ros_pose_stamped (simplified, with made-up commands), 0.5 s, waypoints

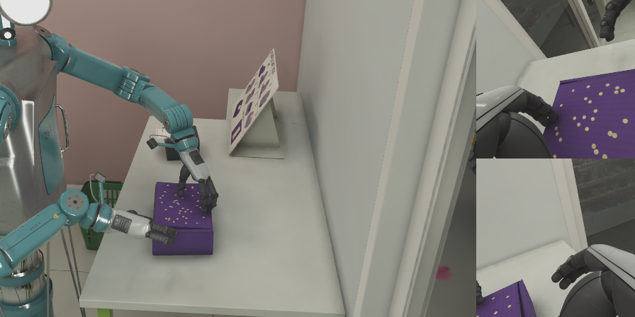R 401 -155 113, 57 61 -55, 73 -68 1, 65, tips 19 9 124, 21 88 125, 4 89 125. L 488 1 94, -10 -2 -100, -69 73 5, 83, tips 14 1 125, 21 -96 126, 3 -99 125. Base. Camera 442 -1317 933, 11 87 -47, 99 -10 5
right_pose: {position: {x: 0.4006, y: -0.1552, z: 0.1133}, orientation: {x: -0.807, y: -0.353, z: -0.435, w: 0.184}}
right_gripper: {position: 0.0649}
right_thumb: {thumb_x: 0.0186, thumb_y: 0.0086, thumb_z: 0.1242}
right_index: {index_x: 0.0207, index_y: 0.0882, index_z: 0.1255}
right_middle: {middle_x: 0.0041, middle_y: 0.0887, middle_z: 0.1253}
left_pose: {position: {x: 0.4883, y: 0.0008, z: 0.0940}, orientation: {x: 0.370, y: -0.928, z: -0.008, w: 0.048}}
left_gripper: {position: 0.0834}
left_thumb: {thumb_x: 0.0139, thumb_y: 0.0009, thumb_z: 0.1252}
left_index: {index_x: 0.0213, index_y: -0.0962, index_z: 0.1258}
left_middle: {middle_x: 0.0029, middle_y: -0.0989, middle_z: 0.1249}
base: {forward: 0.0000, left: 0.0000, turn_left: 0.000}

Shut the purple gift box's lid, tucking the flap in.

right_pose: {position: {x: 0.4252, y: -0.2046, z: 0.1407}, orientation: {x: -0.757, y: -0.536, z: -0.338, w: 0.160}}
right_gripper: {position: 0.0398}
right_thumb: {thumb_x: 0.0151, thumb_y: 0.0217, thumb_z: 0.1243}
right_index: {index_x: 0.0207, index_y: 0.0736, index_z: 0.1255}
right_middle: {middle_x: 0.0041, middle_y: 0.0738, middle_z: 0.1254}
left_pose: {position: {x: 0.4849, y: 0.0012, z: 0.0825}, orientation: {x: 0.370, y: -0.928, z: 0.041, w: 0.032}}
left_gripper: {position: 0.0891}
left_thumb: {thumb_x: 0.0153, thumb_y: 0.0059, thumb_z: 0.1242}
left_index: {index_x: 0.0211, index_y: -0.0983, index_z: 0.1257}
left_middle: {middle_x: 0.0040, middle_y: -0.0995, middle_z: 0.1257}
base: {forward: 0.0001, left: 0.0001, turn_left: 0.000}
